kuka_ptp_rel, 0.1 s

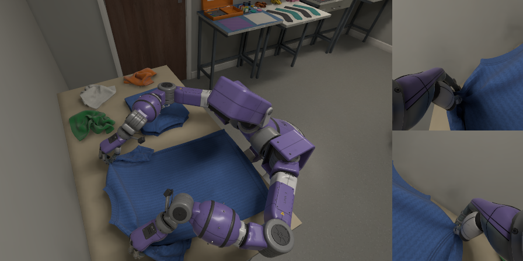R joints 128 46 -77 93 -127 67 -129, 703 -196 889, 24 0 -97, 97 0 24, 0, tips 16 47 121, 19 59 126, 3 54 124, -13 50 122. L joints 127 45 -75 93 51 -68 50, 703 192 891, 25 0 -97, -97 0 -25, 0, tips 16 -47 121, 24 -58 126, 4 -54 124, -13 -49 121. Torso joints 220. Base. Camera 667 476 1697, -34 -59 -73, -88 48 2

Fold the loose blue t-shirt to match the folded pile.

R: PTP_REL {A1 -0.08, A2 -0.04, A3 -0.02, A4 -0.20, A5 -0.02, A6 -0.17, A7 -0.09}
L: PTP_REL {A1 0.02, A2 -0.31, A3 -0.01, A4 -0.45, A5 0.06, A6 0.02, A7 -0.18}
